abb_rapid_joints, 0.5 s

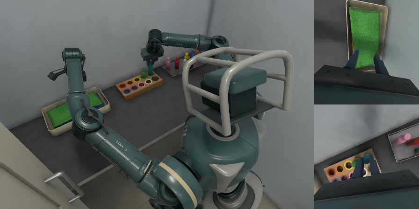R joints 109 37 -96 83 -96 90 -112, 588 -233 117, 34 -14 -93, -40 -92 -1, 18. L joints 114 14 -106 44 -80 91 95, 647 189 154, 23 14 -96, 91 -39 16, 44. Torso joints 245. Base. Camera -73 391 781, 47 -47 -75, -72 -69 -2
T_ROB_R: MoveAbsJ [109.3,37.3,-95.7,82.6,-95.8,89.5,-112.2], vmax, fine, tool0;
T_ROB_R: g_MoveTo 18.0;
T_ROB_L: MoveAbsJ [113.7,14.0,-106.4,44.2,-80.4,91.4,95.5], vmax, fine, tool0;
T_ROB_L: g_MoveTo 44.2;
Set_torso [245.3];
Set_base [0.0,0.0,0.0];

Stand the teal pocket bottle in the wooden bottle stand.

T_ROB_R: MoveAbsJ [108.6,37.4,-96.1,83.2,-96.8,88.6,-111.5], vmax, fine, tool0;
T_ROB_R: g_MoveTo 12.3;
